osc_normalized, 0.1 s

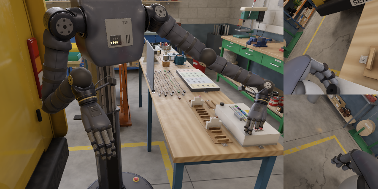R 404 -232 242, 0 0 -100, 100 0 0, 96, tips 15 -12 123, 21 106 124, 4 106 125, -13 107 122, -28 104 102. L 515 475 86, 1 0 -100, -34 94 0, 16, tips 15 -31 124, 24 -61 125, 6 -63 125, -10 -43 56, -22 -42 51. Base. Camera 926 -438 664, -75 51 -41, 56 83 0

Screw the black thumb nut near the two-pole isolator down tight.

[0.000, 0.000, 0.000, 0.000, 0.000, 0.000, -1.00, 0.000, 0.000, 0.000, 0.000, 0.000, 0.000, 0.000, 0.000, 0.000, 0.000, 0.000, 0.000, 0.000, 0.000, 0.000, 0.000, 0.000, 0.000, 0.000, 0.000, 0.000, 0.97, -0.001, 0.046, 0.020, 0.009, -0.023, 0.008, 0.006, -0.023, 0.015, 0.000, 0.000, 0.000, 0.000, 0.000, 0.000, 0.000, 0.000, 0.000]
